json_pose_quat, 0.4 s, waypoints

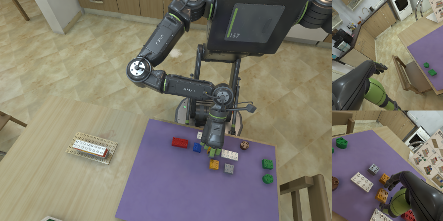R 459 -87 48, -1 -1 -100, 100 -8 -1, 39, tips 15 20 124, 24 74 125, 6 74 126, -10 41 66, -21 39 60. L 446 286 304, 0 -1 -100, -100 0 0, 96, tips 15 12 123, 21 -106 124, 4 -106 125, -13 -107 122, -28 -104 102. Base. Camera 746 -232 738, -53 -7 -85, -11 99 -1
{"right": {"position": [0.459, -0.087, 0.048], "rotation": [0.000, 0.734, 0.679, -0.006], "gripper": 0.039, "thumb": [0.015, 0.020, 0.124], "index": [0.024, 0.074, 0.125], "middle": [0.006, 0.074, 0.126], "ring": [-0.010, 0.041, 0.066], "little": [-0.021, 0.039, 0.060]}, "left": {"position": [0.446, 0.286, 0.304], "rotation": [0.003, 0.707, -0.707, 0.001], "gripper": 0.096, "thumb": [0.015, 0.012, 0.123], "index": [0.021, -0.106, 0.124], "middle": [0.004, -0.106, 0.125], "ring": [-0.013, -0.107, 0.122], "little": [-0.028, -0.104, 0.102]}, "base": [0.000, 0.000, 0.000]}

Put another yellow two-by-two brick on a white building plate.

{"right": {"position": [0.461, -0.088, 0.027], "gripper": 0.014, "thumb": [0.015, 0.033, 0.122], "index": [0.023, 0.064, 0.124], "middle": [0.006, 0.064, 0.124], "ring": [-0.010, 0.041, 0.065], "little": [-0.021, 0.039, 0.059]}, "left": {"rotation": [0.002, 0.707, -0.707, 0.001]}}
